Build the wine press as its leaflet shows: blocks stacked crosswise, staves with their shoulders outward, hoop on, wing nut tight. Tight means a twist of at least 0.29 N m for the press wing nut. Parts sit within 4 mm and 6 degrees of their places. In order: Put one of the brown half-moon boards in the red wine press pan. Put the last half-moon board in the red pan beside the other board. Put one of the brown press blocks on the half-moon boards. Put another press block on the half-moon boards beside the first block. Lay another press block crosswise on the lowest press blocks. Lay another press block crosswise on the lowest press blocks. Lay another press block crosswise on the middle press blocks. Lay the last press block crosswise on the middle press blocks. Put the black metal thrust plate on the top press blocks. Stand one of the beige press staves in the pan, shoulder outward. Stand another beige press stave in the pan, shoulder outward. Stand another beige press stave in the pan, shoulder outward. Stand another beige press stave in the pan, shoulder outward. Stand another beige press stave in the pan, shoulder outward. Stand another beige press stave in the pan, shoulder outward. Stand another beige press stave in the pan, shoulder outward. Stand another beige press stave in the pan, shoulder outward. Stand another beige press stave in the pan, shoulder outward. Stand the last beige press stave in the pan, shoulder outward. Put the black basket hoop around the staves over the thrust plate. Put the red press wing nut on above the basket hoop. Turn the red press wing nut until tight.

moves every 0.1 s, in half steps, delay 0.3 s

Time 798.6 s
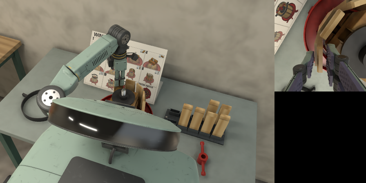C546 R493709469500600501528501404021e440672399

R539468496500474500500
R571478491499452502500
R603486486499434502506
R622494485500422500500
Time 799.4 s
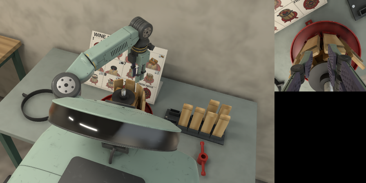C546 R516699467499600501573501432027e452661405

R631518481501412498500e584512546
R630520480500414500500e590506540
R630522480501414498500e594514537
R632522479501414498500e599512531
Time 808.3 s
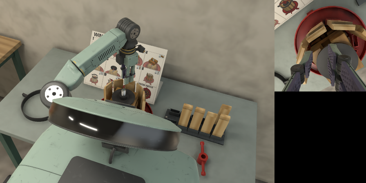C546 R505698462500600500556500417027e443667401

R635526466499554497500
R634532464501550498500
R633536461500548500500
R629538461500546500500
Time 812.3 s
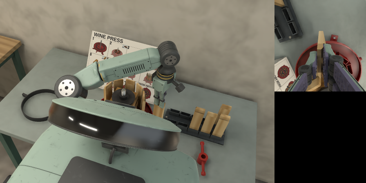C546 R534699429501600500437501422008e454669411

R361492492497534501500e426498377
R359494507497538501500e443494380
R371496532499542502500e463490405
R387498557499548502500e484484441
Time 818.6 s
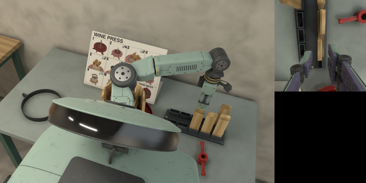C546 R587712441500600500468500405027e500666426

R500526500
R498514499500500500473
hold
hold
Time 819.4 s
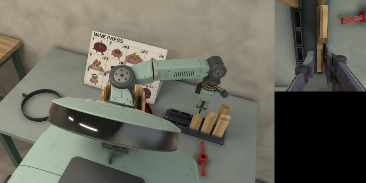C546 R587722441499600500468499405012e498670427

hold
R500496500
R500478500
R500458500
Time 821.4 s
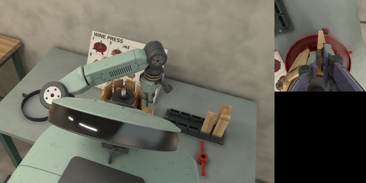C546 R523697425501600500439501421008e444668401

R378508531499524502500e458494406
R395512554499524502500e478494440
R420516563499520502500e490500476
R443514558500514500500e497506501
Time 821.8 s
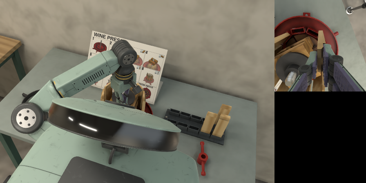C546 R496696423500600500427500432008e428668378

R475508534502508501500
R492504514
hold
hold
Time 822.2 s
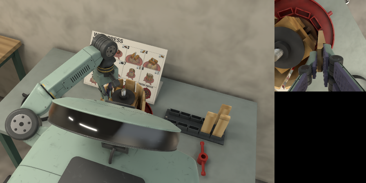C546 R481699435501600499419500442008e425668371

R499504502
R497510501501502503500
R498518499
R501524498
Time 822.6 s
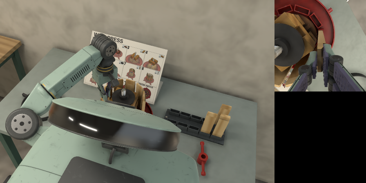C546 R481699435500600500418500442008e425668372

R500530500
R500534500
R500532500
R500528500
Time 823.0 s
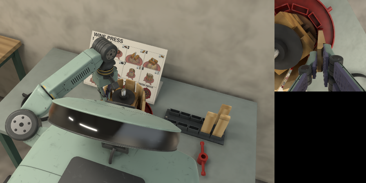C546 R481703435499600500418499443008e424670372

R500516500
R500506500
hold
hold
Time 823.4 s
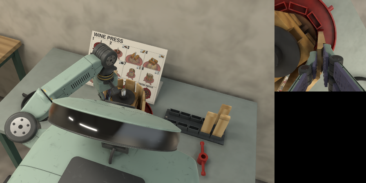C546 R481709435499600500418499443008e423673371

R500502500500500500514
R500502500500500500513
hold
hold
hold
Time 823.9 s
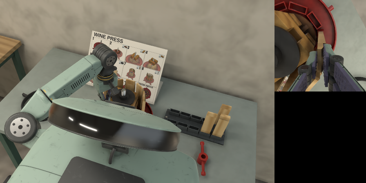C546 R481709435499600500418499443011e423674371

hold
R500488500
R500466500
R507454499
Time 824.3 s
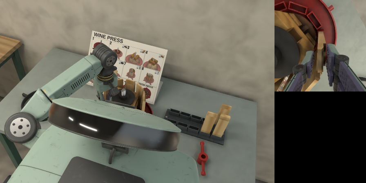C546 R481710435499600500418499443021e423674371

R519458499500498500500
R545472497498492499500
R583482495498486499500
R614492492500482500506e543470562
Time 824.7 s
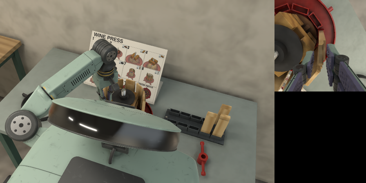C546 R482703435499600500418499443021e424671372

R629498493500480500500e552486583
R630504496500480500500e560486585
R633510498500478500500e572470576
R636512497501478498500e581480581
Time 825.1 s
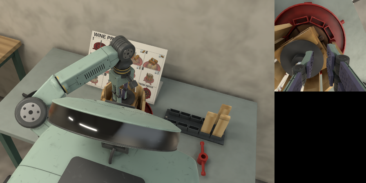C546 R500699434499600500424499435025e430665380

R635514499501478498500e585496585
R636518501499478497500e595516593
R633520502501478498500e601506578
R633522502501478498500e606516574
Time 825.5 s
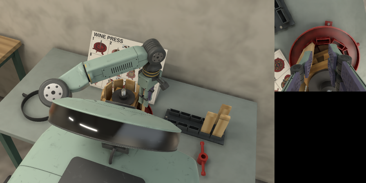C546 R527701434499600500435499424027e445660397

R633520502501480498500e612516566
R632522504501480498500
R635522503502480496500
R632520504502482496500e621524537
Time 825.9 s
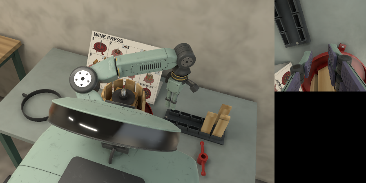C546 R555705434499600499448498415027e466662414

R632520504501482498500e624534531
R619522503501484498500
R595518502503486499500
R563510502
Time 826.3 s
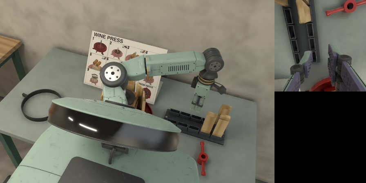C546 R582709435499600499460498408027e491664424

R529504505
hold
hold
R500500500501498498500
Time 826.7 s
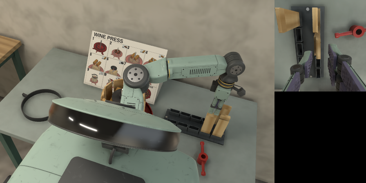C546 R600712435499600499467499405027e511667426

hold
hold
hold
R499520502
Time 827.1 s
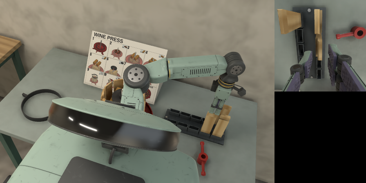C546 R600712435500600500468500405027e512667426

R499540502
R499548502
R498540499
R498526499
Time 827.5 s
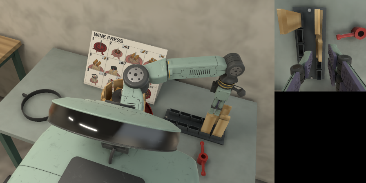C546 R600715435500600500468500405027e511667426

R500514500500502500473
hold
R500502500500500500500
R500500500
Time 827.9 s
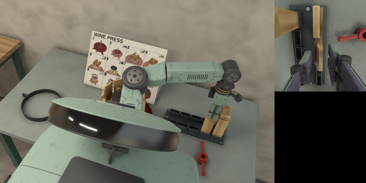C546 R599722436500600500468500405027e510671427

hold
hold
hold
hold
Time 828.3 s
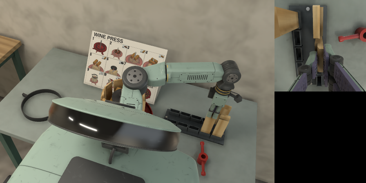C546 R600722436500600500468500405009e510671428

R500496500
R500478500
R498456499
R490450497500492500500
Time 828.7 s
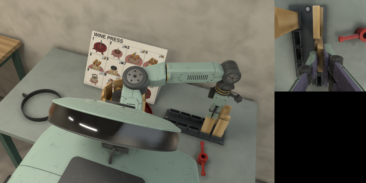C546 R600722436500600500468500405008e510671428

R478458495500480500500
R449466488500454500500
R421468477500430500500e423486495
R396464473500412500500e401486489
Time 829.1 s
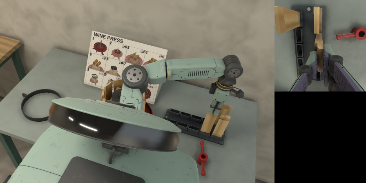C546 R598714435500600500471500404008e510668426

R384464471497400501500e391494486
R380460473497394501500e388482471
R378460472498392504500e388486464
R377462474498392504500e391486454
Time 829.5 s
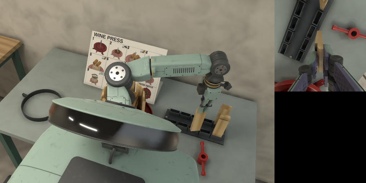C546 R581708431501600501522500402008e495664424

R375464475498392504500e387476436
R376468478497394501500e390484431
R373470478497394501500e391496424
R372480489499394502500e395496413
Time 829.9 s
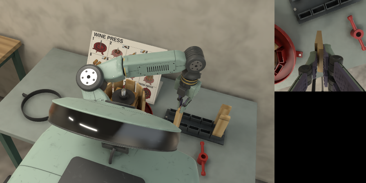C546 R557700425501600500583500445008e472661417

R368492499498392504500e402494401
R368502508498392504500e410514410
R366508516499392502500e416532415
R369514522499396502500e428530415
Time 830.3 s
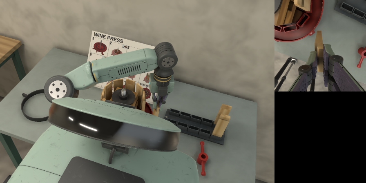C546 R531695421501600500599499516008e449659401

R377516524499404502500
R406516522499424502500
R431512517499446502500e476510457
R466506509501474503500e488516489
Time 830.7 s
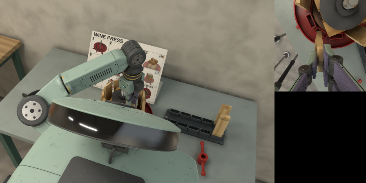C546 R504697424500600499562500579008e432664382

R486502504502490501500e494512499
R499500502500498500500
hold
hold
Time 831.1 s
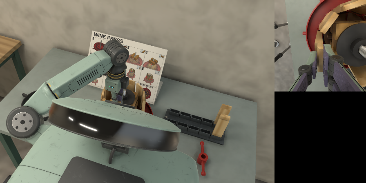C546 R492699427500600499532501595008e426666372

R503504499
R504510497503500499500
R503518499
R500524500
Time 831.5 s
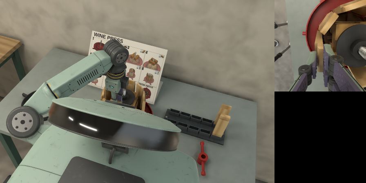C546 R492699427500600499532501595008e426666372

R500530500
R500534500
R500532500
R500528500
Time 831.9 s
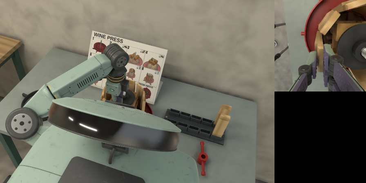C546 R492703427500600500532500595008e426667372

R501516498
hold
hold
hold
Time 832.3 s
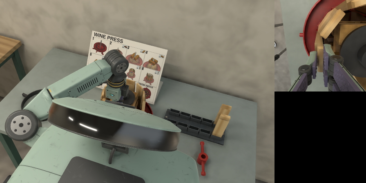C546 R492709427500600500532500595008e424670372

R502504501498500499514
R502504501498500499513
R500502500
hold
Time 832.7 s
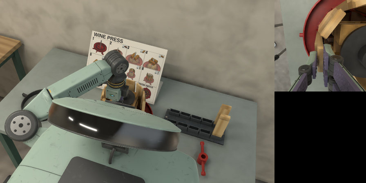C546 R492709427500600501532499595008e424670371

hold
hold
R500488500
R500464500
R510452503
